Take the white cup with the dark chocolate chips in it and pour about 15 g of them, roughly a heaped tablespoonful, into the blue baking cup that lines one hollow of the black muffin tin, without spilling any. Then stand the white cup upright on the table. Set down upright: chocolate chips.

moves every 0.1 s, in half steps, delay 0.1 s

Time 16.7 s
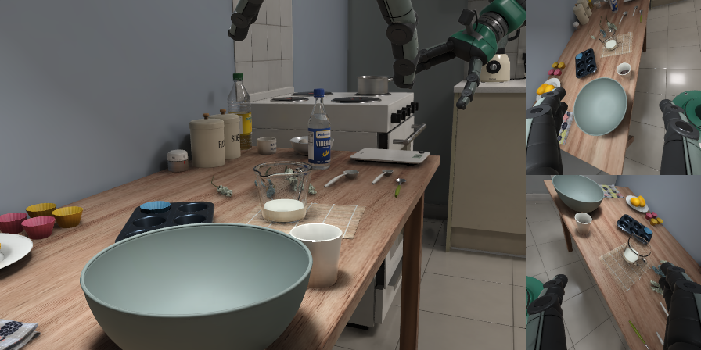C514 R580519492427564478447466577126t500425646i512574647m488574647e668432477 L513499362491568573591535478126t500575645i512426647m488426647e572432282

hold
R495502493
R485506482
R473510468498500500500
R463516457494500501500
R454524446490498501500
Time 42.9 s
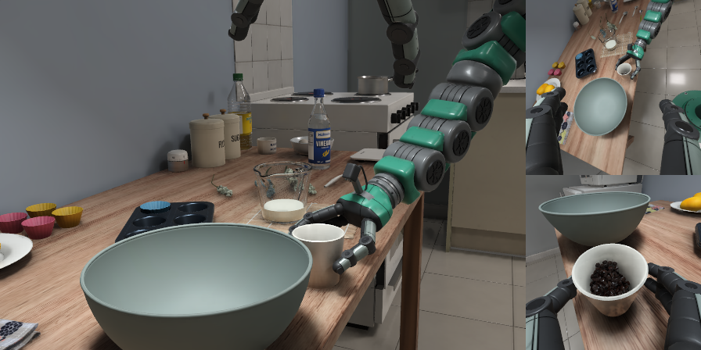C514 R518574427426542448442500582089t500447645i512552647m488552647e607500487 L513499362491568573591535478126t500575645i512426647m488426647e572432282

R527476518t500496500i500504500m500504500e514464514
R532468524t500497500i500503500m500503500e516452516
R535456529t500494500i500506500m500506500e526444514
R537448529t500498500i500502500m500502500e532436512
R536440525t500494500i500506500m500506500e531430504
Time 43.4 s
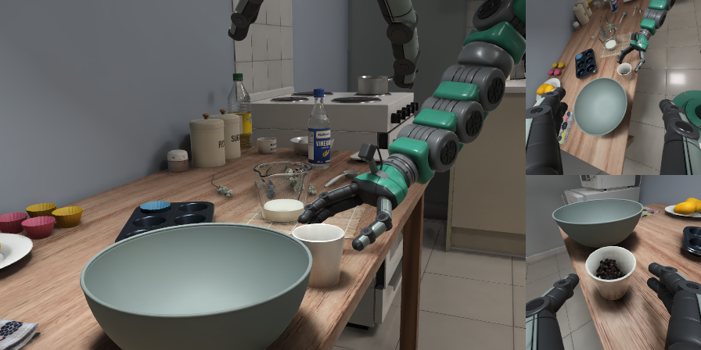C514 R526566432426543448442499582100t500441646i512558647m488558647e613491491 L513499362491568573591535478126t500575645i512426647m488426647e572432282

R533442519t500498500i500502500m500502500e526428496
R525446517t500493500i500507500m500507500e521434491
R518452516t500498500i500502500m500502500e514442488
R512462510t500494500i500507500m500507500e508454489
R507472505e507468491
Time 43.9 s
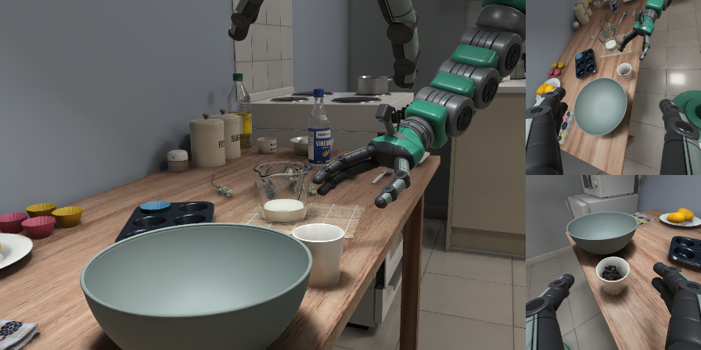C514 R533552437426543448442500582111t500435646i512564647m488563647e620474490 L513499362491568573591535478126t500575645i512426647m488426647e572432282

R502484502t500496500e503484493
Re500494498
hold
hold
hold
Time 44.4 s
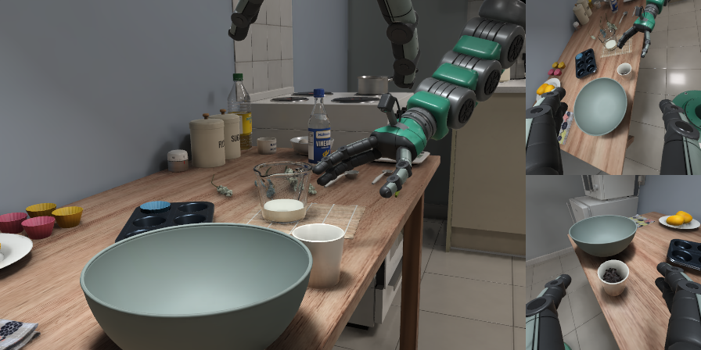C514 R534550437426542448442500582121t500430646i512569647m488569647e621470489 L513499362491568573591535478126t500575645i512426647m488426647e572432282

hold
hold
hold
hold
hold
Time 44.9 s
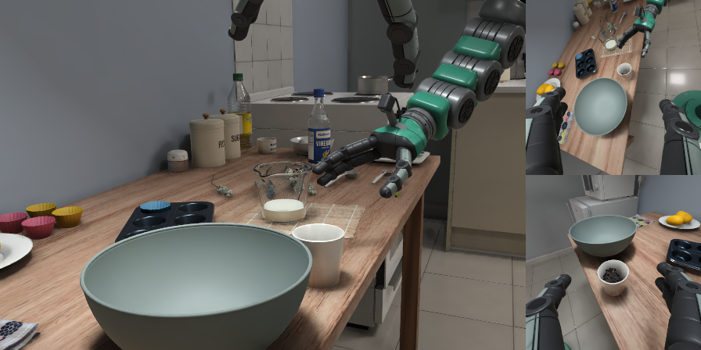C514 R534550437426542448442500582121t500430646i512569647m488569647e621470489 L513499362491568573591535478126t500575645i512426647m488426647e572432282

done
